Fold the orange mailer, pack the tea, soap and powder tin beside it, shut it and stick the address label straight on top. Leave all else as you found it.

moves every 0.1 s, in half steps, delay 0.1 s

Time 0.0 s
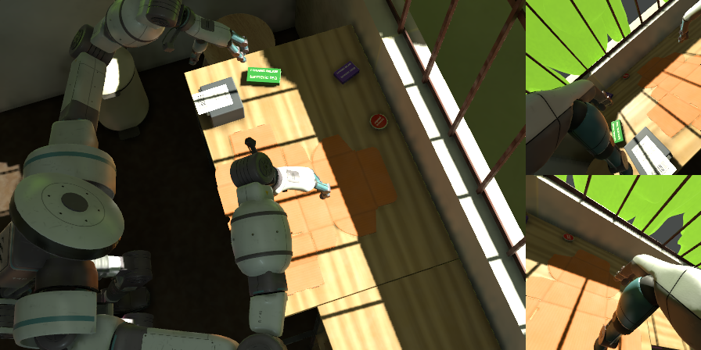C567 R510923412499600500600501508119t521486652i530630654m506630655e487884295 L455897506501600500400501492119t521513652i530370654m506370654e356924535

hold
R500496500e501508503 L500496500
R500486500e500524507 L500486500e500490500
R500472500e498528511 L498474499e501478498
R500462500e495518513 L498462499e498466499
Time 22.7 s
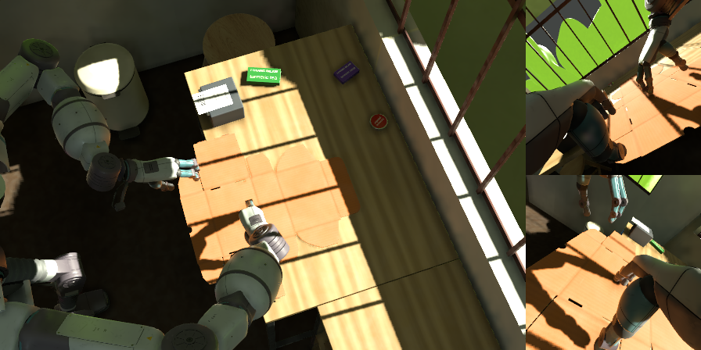C567 R477963396500600499471501596119t521486652i530630654m506630654e452841290 L425948432536593511411538474066t521485653i530399655m506399654e317914515

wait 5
L501502498
hold
hold
hold
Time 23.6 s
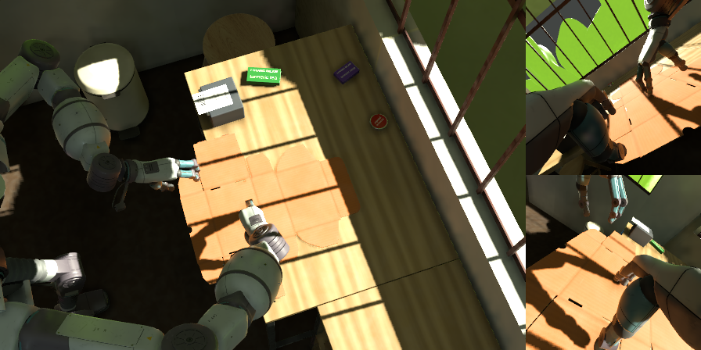C567 R477963396500600499471501596119t521486652i530630654m506630654e452841290 L425948432536593511411538474066t521485653i530399655m506399654e317914515

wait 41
R497504501 L491528488504500486500
R497508501 L481554473507500472500
R496508500 L481556466510500467500
L490540466511500465500e474550466
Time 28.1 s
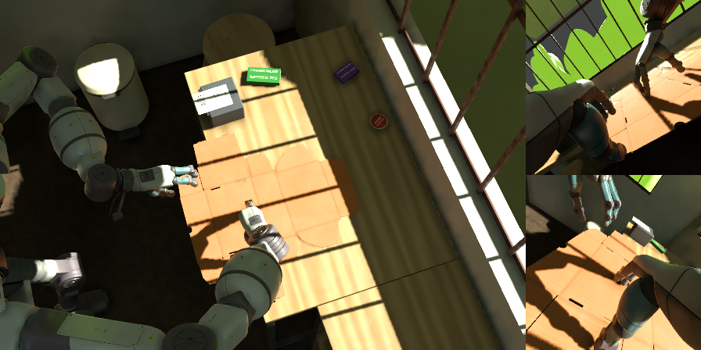C567 R477964396500600499471501596119t521486652i530630654m506630654e452842290 L423955429547587514417549475066t521485653i530399655m506399654e313919512

L496536463510502464500e482548464
L498538460510502464500e484550460
L498538460510500464500e490552454
L499536462509500468500
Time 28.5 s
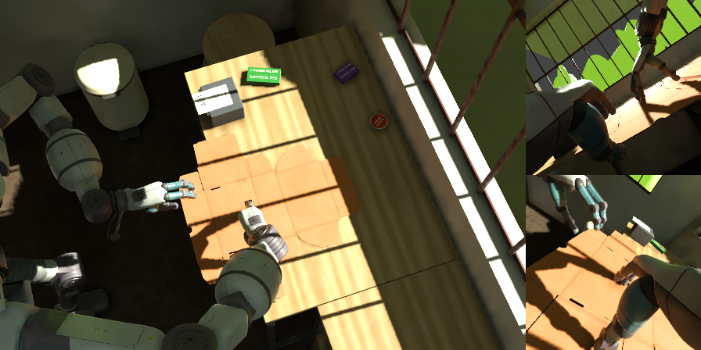C567 R477964396500600499471501596119t521486652i530630654m506630654e452842290 L423961421568571520432570480066t521485653i530399655m506399654e309930505

L498524476507502481500
hold
hold
L500502500
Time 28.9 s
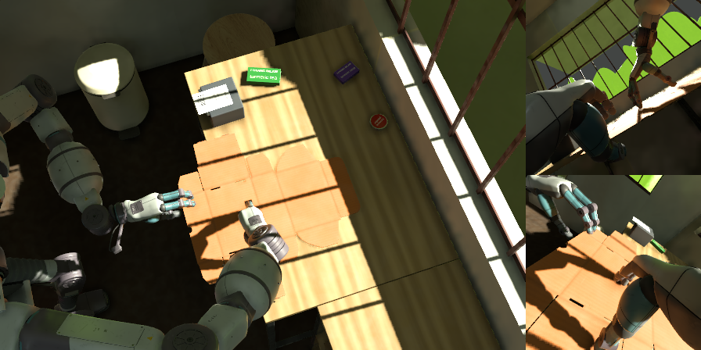C567 R477964396500600499471501596119t521486652i530630654m506630654e452842290 L424965417576562522441579483066t522485653i530399655m506399654e308936499

hold
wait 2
R503502499
hold
hold
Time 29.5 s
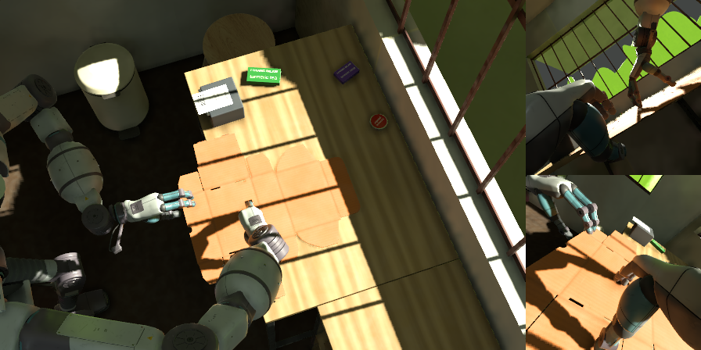C567 R477964396500600499471501596119t521486652i530630654m506630654e452842290 L424965417575562522441579483066t522485653i530399655m506399654e308936499

hold
R500504500
R500508500
R500514500
R501520498
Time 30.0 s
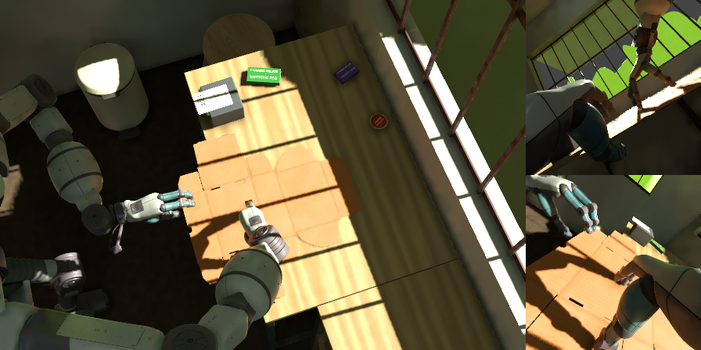C567 R477964396500600499471501596119t521486652i530630654m506630654e452843289 L424965417576562522441579483066t522485653i530399655m506399654e308936499

R501522498
R498524499m499500501
R500524500
Rm499500502
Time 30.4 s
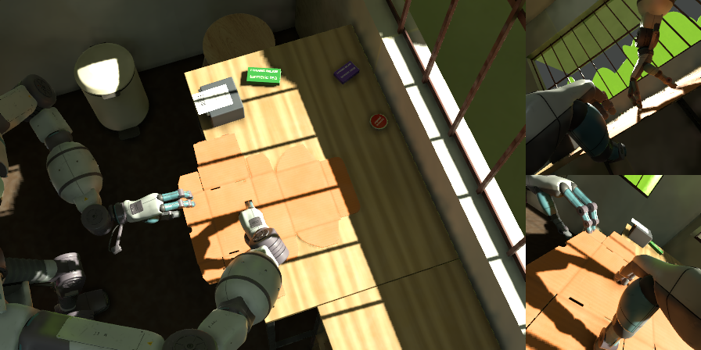C567 R477965396500600502471498596119t521486652i530630654m506630653e452845288 L423965417576562522441579483066t522485653i530399655m506399654e308936499

hold
Rm498501502
Rm498501502
R498524499 L510500503
R500528500 L533498510
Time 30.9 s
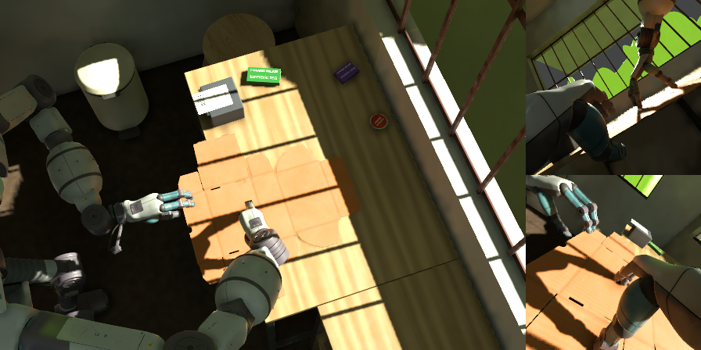C567 R477965396500600503471497596119t521486651i530630654m506630654e452846287 L423965417576562522441579483066t522485653i530399655m506399654e308936499

Rm498502502 L554494515499498502500
R500530500 L549476515496498511500e533490508
L532458512494500522500e533478519
L526450511493500528500e536474521
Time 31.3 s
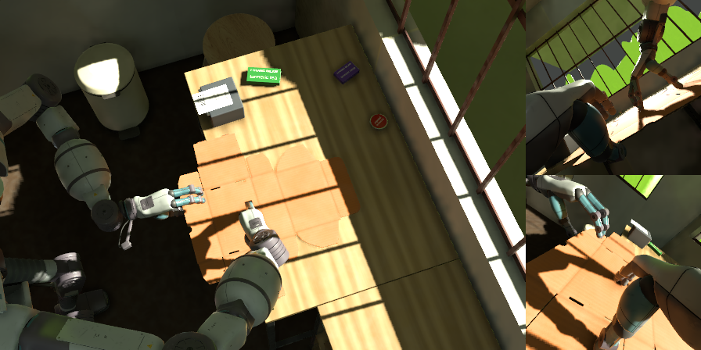C567 R477965396500600504471496596119t521486651i530630654m506630654e452847286 L432961420572566521437575481067t522487653i530399655m506399654e313936499

R500530500487502499500t500501499 L529452510491500532500e544474516
L537456512489500535500t499495500e552472514
Rt501503500m497502502 L543462514490500536500e560470512
Rt501504501m497502502 L549468515490500536500t499494500e567470509
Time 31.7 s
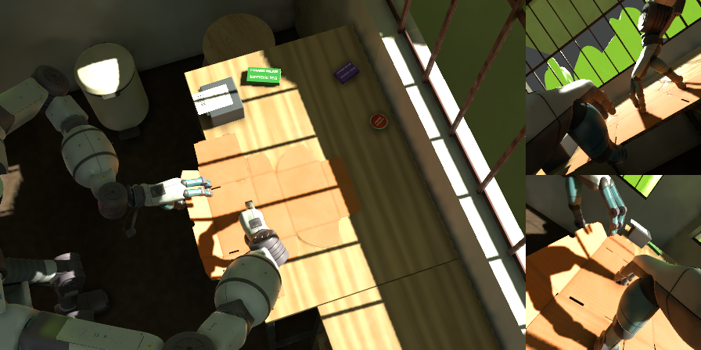C567 R477965396501600504472497596119t521487651i530630654m506630654e451847286 L437953421555582516421557477070t522489653i530399655m506399654e321930503

Rt501505502 L555474516490500536500t499493500e569470505
L561484519489500535500t500492500e569472501
Rt501504501 L567492521490500533500t500491500e568472498
L571504521492500530500t501491500e565476492
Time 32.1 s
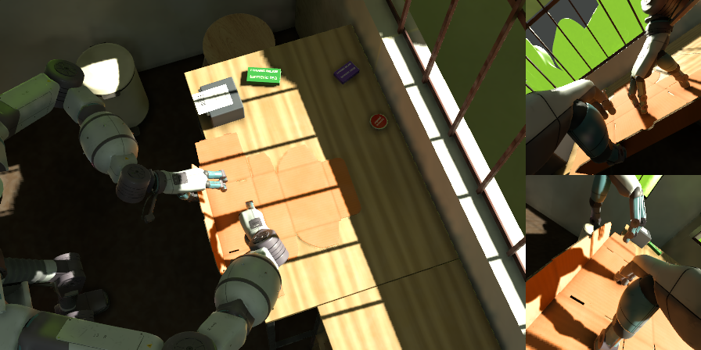C567 R477965396501600504472497596119t522489652i530630654m505631655e452846287 L447949424533594510410534474069t520488653i530399655m506399654e335924504

L573514522492498525500e558482488
L562522520492498521500t502492499
Rm499500501 L548524517495500516500t502492499
L529518510498500508500
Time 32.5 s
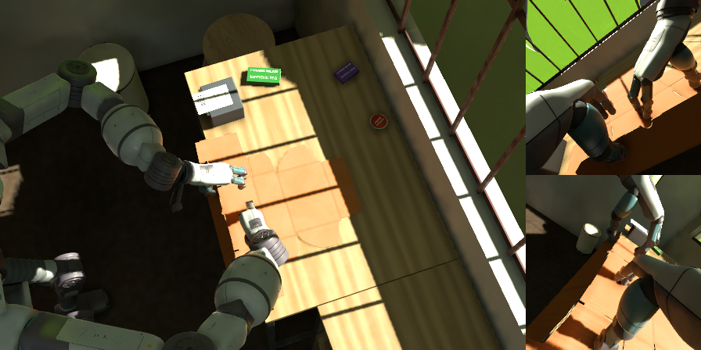C567 R477965396501600504472497596119t522489651i530630654m505632655e451846286 L459951428515599505405516472066t521485653i530399655m506399654e347920502

Rm499499501
hold
Rm499499502
Lt501496500
hold
